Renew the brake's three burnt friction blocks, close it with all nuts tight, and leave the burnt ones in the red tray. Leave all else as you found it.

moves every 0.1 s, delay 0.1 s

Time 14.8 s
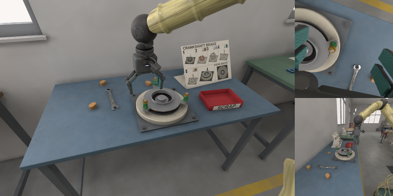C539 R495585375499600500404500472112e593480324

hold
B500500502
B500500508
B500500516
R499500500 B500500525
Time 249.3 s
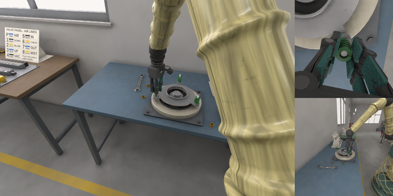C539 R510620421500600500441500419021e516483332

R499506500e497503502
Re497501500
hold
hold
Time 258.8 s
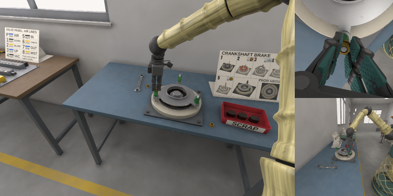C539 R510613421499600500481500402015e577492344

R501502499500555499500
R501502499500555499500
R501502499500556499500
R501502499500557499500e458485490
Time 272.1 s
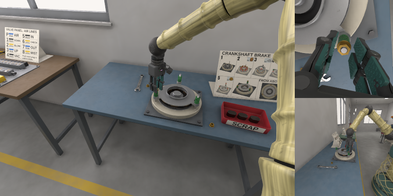C539 R510614421500600500431500428031e579494345

R499500500499448500500
R500500500500448501500
R499500500500448501500e522522507
R499500499499448500500
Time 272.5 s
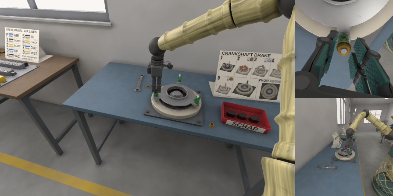C539 R510614421500600500502500400031e589503348

R500500500499448500500
R499500500500448500500e517520506
R500499499500448500500
R500500499500447500500
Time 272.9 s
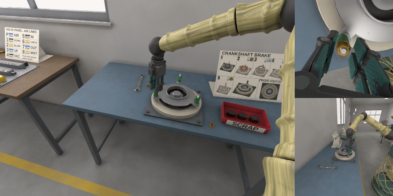C539 R510614421500600500572500430031e597512351

R499500500500449501500e512518504
R499500499499457500500
R500500500499466500500
R499499500500481500500
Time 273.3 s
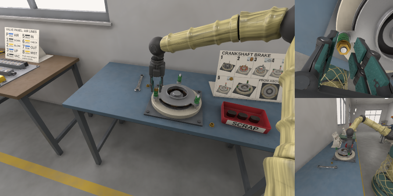C539 R510614421500600500600500496031e602518353

hold
R500499499500499500500
R500500499500500500469
hold
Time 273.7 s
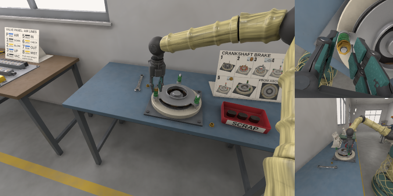C539 R510614421500600500599500513031e602519353

hold
hold
R500500500500502500500
R500500500500513500500e500499500
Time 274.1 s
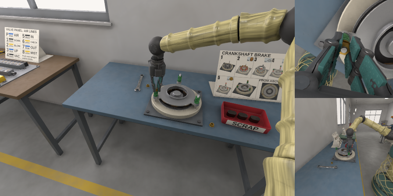C539 R510614421500600500599500513015e602519353

R500500500500527500500
R500501499500540500500
R500501499500549500500e490485496
R500501499500553499500
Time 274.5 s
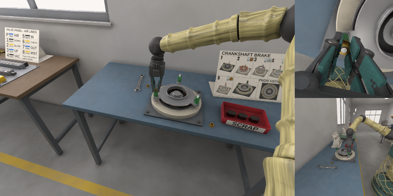C539 R510614421499600500597501477015e601517352

R500501499500554499500e487482495
R500501499500554499500
R501501499500554499500e483481494
R501501499500553499500
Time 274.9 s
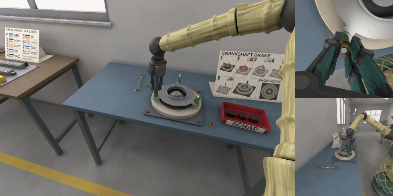C539 R510614421499600500551500414015e595509350

R501501499500554499500
R500501499500554499500e477478493
R500501499500553499500
R501501499500554499500
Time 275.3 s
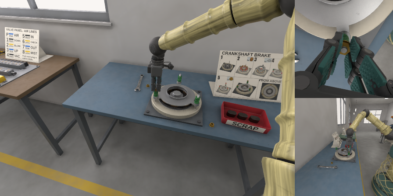C539 R510614421499600500474500403015e587500347

R501501499500554499500e470479492
R501501499500554499500
R501501499500553499500
R501501499499553499500e463482491
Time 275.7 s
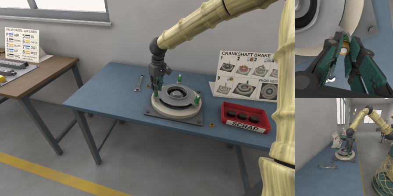C539 R510614421499600500413499451015e575491344

R500501499499554498500e462484491
R501501499500554498500
R501500499500553499500
R501500499500553499500
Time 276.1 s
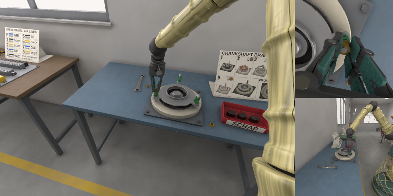C539 R510614421499600500404499529015e560484339

R501500499500553499500e456490490
R500500499500554498500
R500500499500554498500e455495490
R500500499500553499500
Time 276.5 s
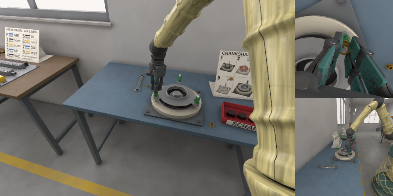C539 R510615421499600500454499589015e542480335

R501500499500553499500
R501500499500554499500
R500500499500553499500
R500500499500545499500e462505493
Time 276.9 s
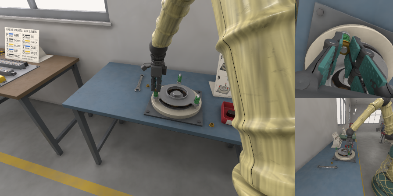C539 R510615421499600500531500595015e525479331

R500500499500534499500
R500500500500519499500
R500500500499507499500
hold
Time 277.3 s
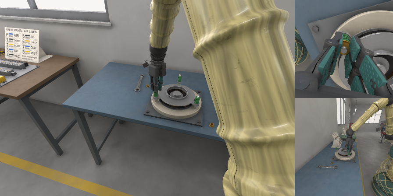C539 R510615421499600501574500568015e513481328

hold
R500500499500500500517
hold
hold
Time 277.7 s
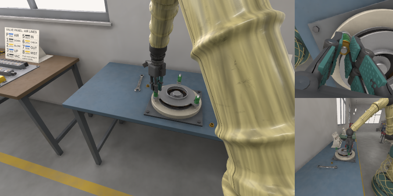C539 R510615421500600500574500567020e513481328

hold
hold
hold
R500491500
R501484500500498500506
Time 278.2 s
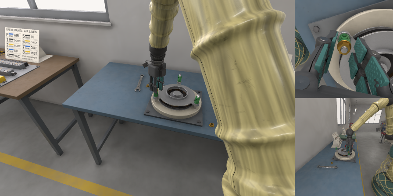C539 R510615420500600500574501567032e512481328

R505483497500491500500
R511488493500484500500
R525494487500474500500
R537498481500466500500e551483495
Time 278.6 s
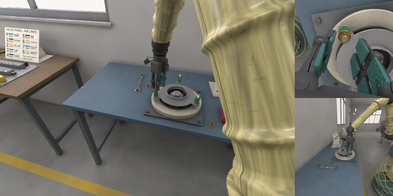C539 R514609419500600500561500579038e517477325

R544499477500461500500e562483493
R548500475500458500500e566485491
R549500473499456500500e569488489
R549500473499456500500e570491487
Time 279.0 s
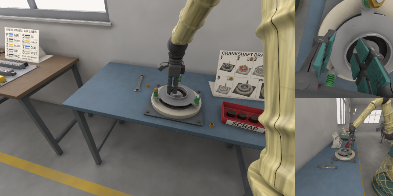C539 R533609409500600501506499600038e541470322

R549500474499457500500e569495484
R549500474500457499500e570499482
R549500474500456499500
R549500474499456499500
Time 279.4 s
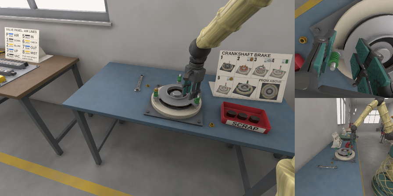C539 R554609397500600501444499583038e572467315

R549502474499455499500
R547505475499454500500e572517473
R542512477499452500500e571525477
R538521480499451499500e563530484
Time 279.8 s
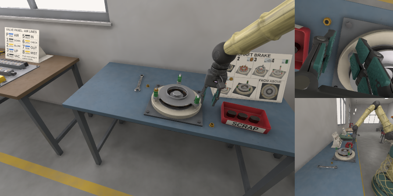C539 R574610387499600501404499528038e603472304

R529531485499451499500e553534495
R521538489499452499500e545537504
R513544493500454499500e536538512
R507544496500459499500e527536517
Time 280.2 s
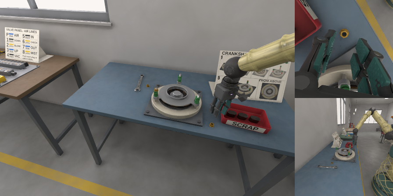C539 R586624381499600500410499457038e628487300

R502535498500471499500
R499521499500482500500
R499509499
R500502499500498500500
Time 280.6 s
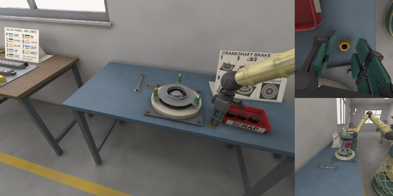C539 R586637380500600500433499426038e636499306

hold
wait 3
R499499499
hold
R499499500
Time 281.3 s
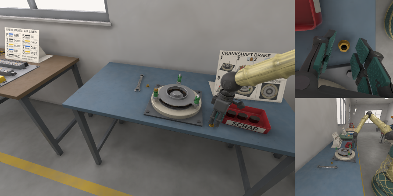C539 R586638380500600500433500426038e636499307

R499499500
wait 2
R498503500500497500500
R496507501501494499500
R494511502500491499500
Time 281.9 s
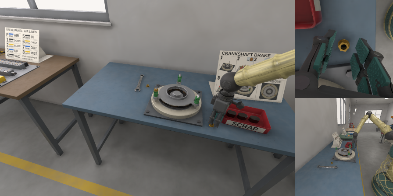C539 R586638380500600500435500424038e636499307

R494513503500490500500e503512511
R496513501e504512508
R499511500
R499505500500499500500
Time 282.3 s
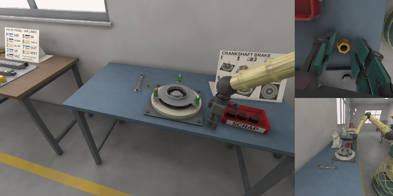C539 R584644381500600500443500418038e636503312

hold
hold
R500500500501500500462
hold
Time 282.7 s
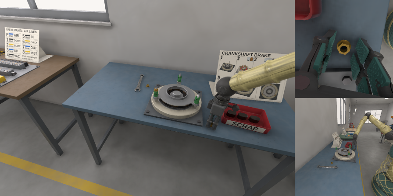C539 R584645381500600500444500417038e636504313

hold
R499499499
hold
hold
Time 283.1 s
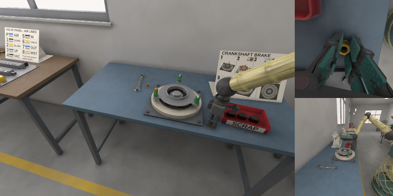C539 R584645381500600500444500417015e636503312

R500492500500497500500
R500484500500492500500
R499475499499478500500e515503482
R499469499499466500500e521507478
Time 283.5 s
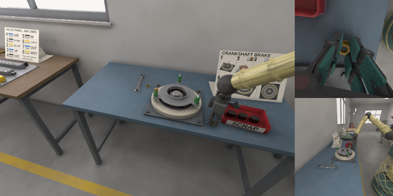C539 R584640381500600501452501412015e637503310

R499470500499466500500e519508480
R499475500500471500500e514506484
R499478500500474500500e504497488
R499476501499473500500e481471493
